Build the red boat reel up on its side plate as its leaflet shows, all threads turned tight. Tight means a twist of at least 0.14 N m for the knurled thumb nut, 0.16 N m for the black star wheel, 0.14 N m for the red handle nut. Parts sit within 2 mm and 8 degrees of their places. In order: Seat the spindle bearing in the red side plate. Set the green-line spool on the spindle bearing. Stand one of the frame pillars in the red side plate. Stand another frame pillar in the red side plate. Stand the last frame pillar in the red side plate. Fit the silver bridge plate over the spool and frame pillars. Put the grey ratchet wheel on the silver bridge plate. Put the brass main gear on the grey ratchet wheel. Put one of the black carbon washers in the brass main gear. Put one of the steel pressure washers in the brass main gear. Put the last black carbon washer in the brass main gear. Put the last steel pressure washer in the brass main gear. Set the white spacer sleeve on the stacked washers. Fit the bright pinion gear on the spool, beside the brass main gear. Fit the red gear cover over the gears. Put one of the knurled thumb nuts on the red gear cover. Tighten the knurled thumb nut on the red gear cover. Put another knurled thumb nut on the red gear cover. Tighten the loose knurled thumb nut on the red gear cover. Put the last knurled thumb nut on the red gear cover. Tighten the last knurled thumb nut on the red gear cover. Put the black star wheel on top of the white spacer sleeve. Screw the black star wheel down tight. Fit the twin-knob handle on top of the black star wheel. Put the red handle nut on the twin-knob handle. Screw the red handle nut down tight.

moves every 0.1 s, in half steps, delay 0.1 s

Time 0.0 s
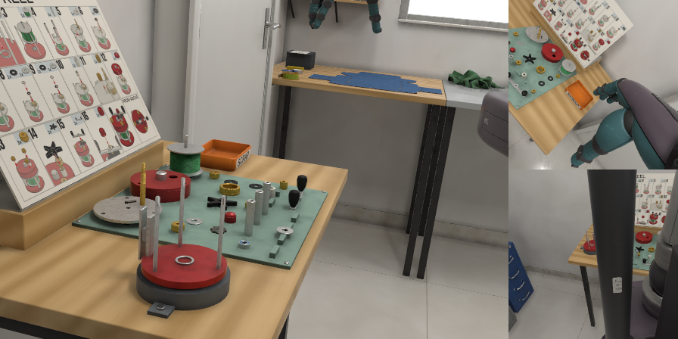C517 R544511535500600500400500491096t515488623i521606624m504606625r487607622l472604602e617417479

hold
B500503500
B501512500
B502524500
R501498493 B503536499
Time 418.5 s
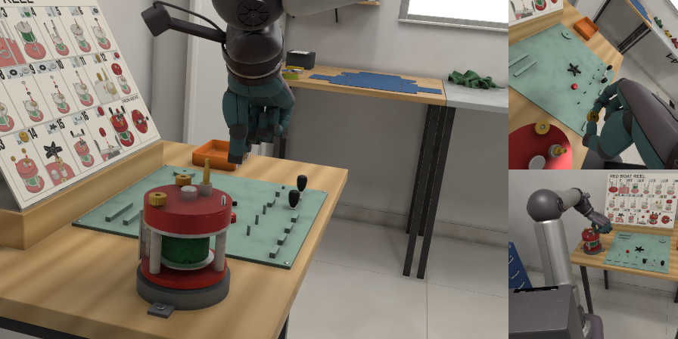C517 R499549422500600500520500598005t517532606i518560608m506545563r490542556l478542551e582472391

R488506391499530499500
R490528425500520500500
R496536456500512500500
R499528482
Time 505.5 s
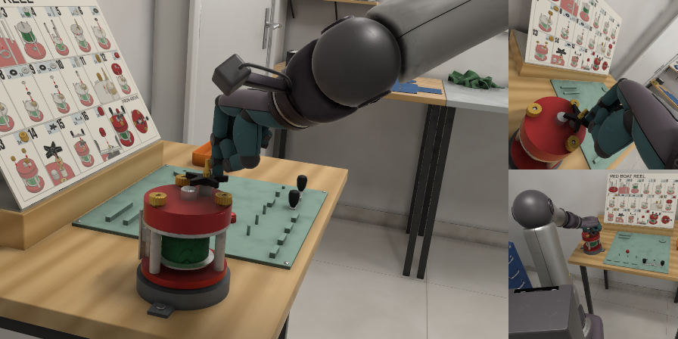C517 R494550414475594525454466582000t521544580i518546623m506544575r490540566l478539560e598466389

R507496484
R510496484
R509496483
R509496483i502489495
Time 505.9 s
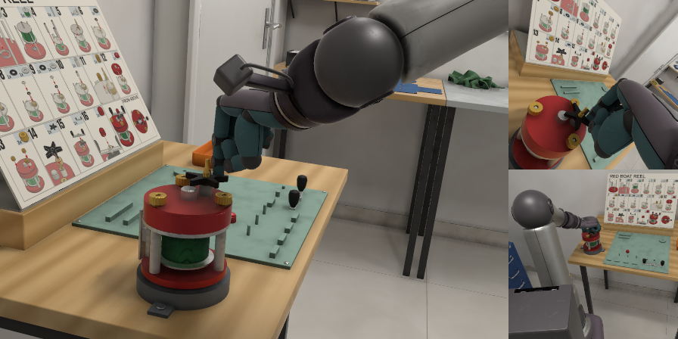C517 R495550414475594525454466582000t521544580i517550625m506544575r490540566l478539560e599466389

Ri502488495
hold
Ri503483494
Ri503483494
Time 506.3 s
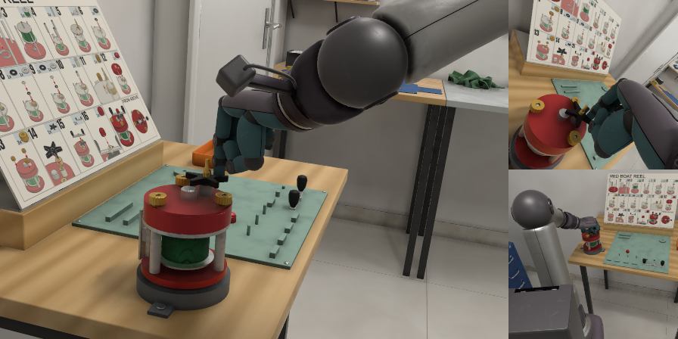C517 R495550413475594525454466582000t521544580i516554626m506544575r490540566l478539560e599466389

Ri503484494
Ri503483493
hold
R504498490
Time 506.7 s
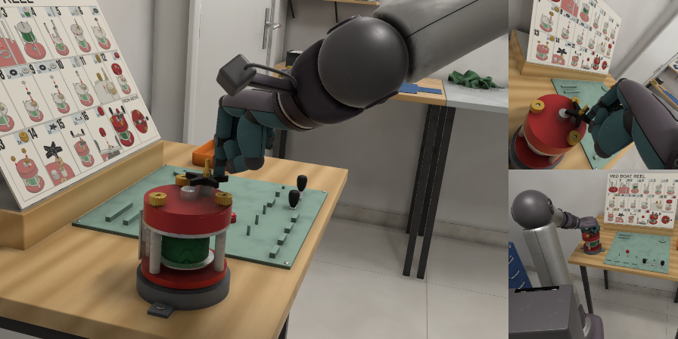C517 R495550412475594525454466582000t521544580i516554626m506544575r490540566l478539560e599466389

Ri503483493
R504498487
hold
R506498486
hold
R504496487
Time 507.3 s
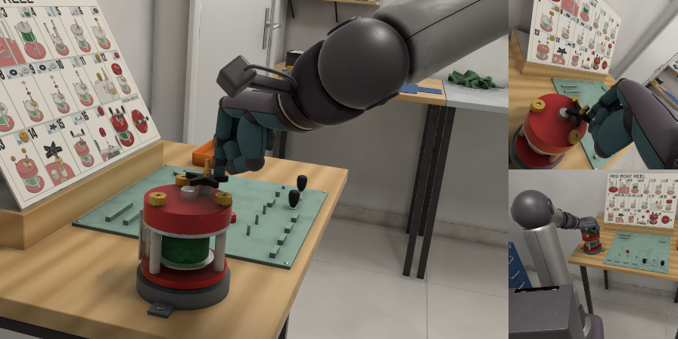C517 R495550412475594525454466582000t521544580i516555626m506544575r490540566l478539560e599466389

hold
hold
R504498487
R503498486
hold
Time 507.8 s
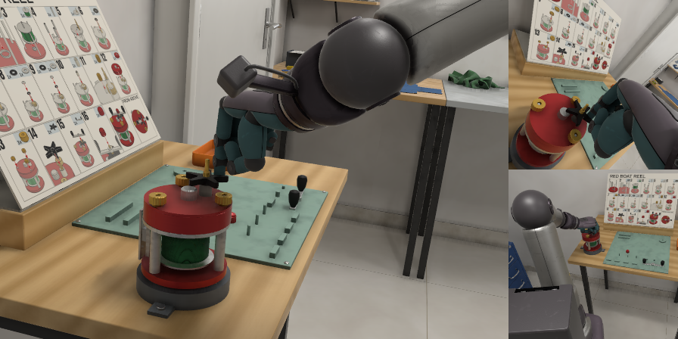C517 R495550412475594525454466582000t521544580i516556627m506544575r490540566l478539560e599466389

R501496484
R503496483500498500500i504479493
Ri503480493
hold
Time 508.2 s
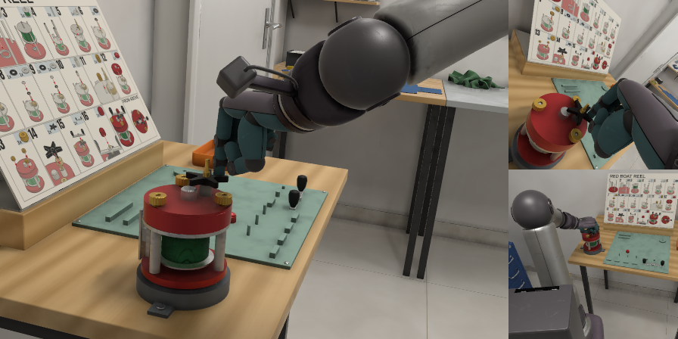C517 R496550411475593525454466582000t521544580i516558627m506544575r490540566l478539560e599466389

Ri503482493
R501500484i503482493
Ri504479492
Ri505475490
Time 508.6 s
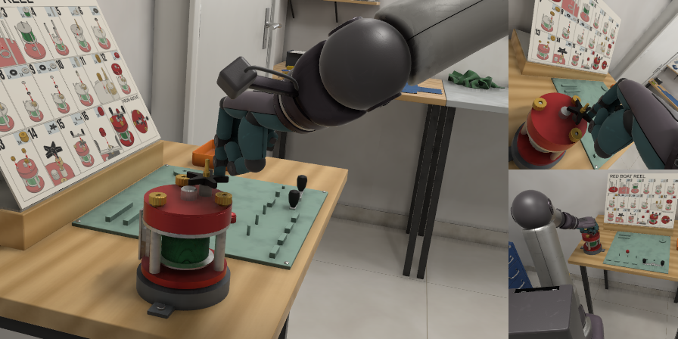C517 R496550411475593526454465582000t521544580i515558627m506544575r490540566l478539560e599466389

hold
Ri505476491
hold
R500496483
R501498482i504478491
R500498480
hold
R499496479i503475490
Ri502476491
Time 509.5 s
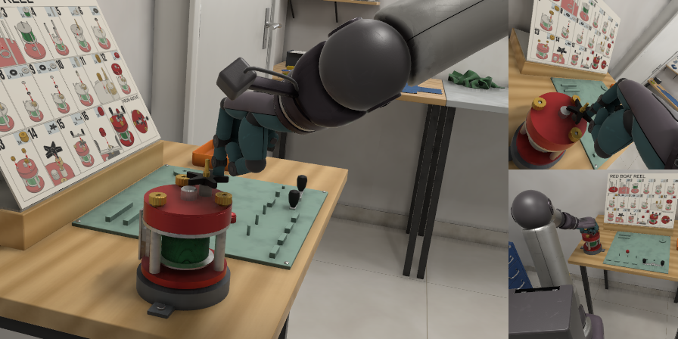C517 R496550411476593526454465582000t521544580i518558627m506544575r490540566l478539560e599466388

hold
Ri505476491
R500498483i504477492
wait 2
R499498482
R497498477
R496498473
